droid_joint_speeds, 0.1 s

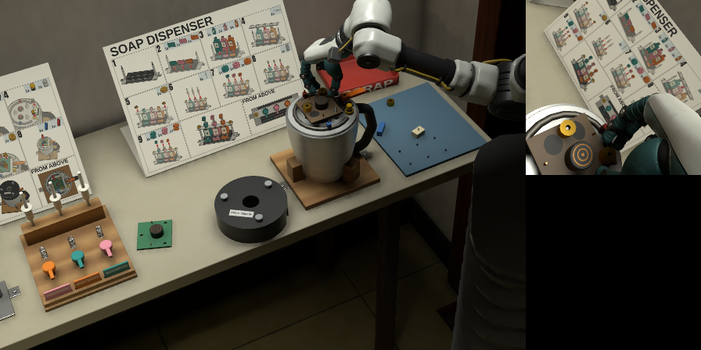R joints 7 30 115 13 -88 32, 453 -382 1006, -1 1 -100, 92 -40 -1, 25, tips 15 27 124, 24 66 125, 6 67 125, -10 40 62, -21 39 56. Torso joints 452. Base. Camera 206 1011 2150, 19 -69 -70, -98 -20 -7

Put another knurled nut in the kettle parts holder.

[0.18, -0.40, -0.23, -0.74, -0.24, 0.45, 0.75, 0.000, 0.000, 0.000, 0.000, 0.000, 0.000, 0.000, 0.000, 0.000, 0.001, -0.001, 0.014, 0.000, 0.000, 0.000, 0.000, 0.000, 0.000, 0.00]
